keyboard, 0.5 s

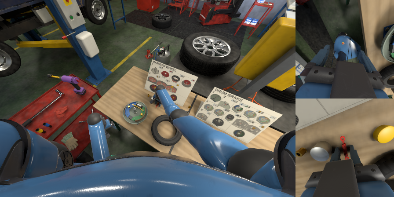R 97 877 490, 0 100 -1, 78 0 -63, 33. L -292 786 219, 1 100 1, 88 -1 47, 94. Base. Camera 892, 0 85 53, 100 0 0

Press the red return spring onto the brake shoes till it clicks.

R> x33
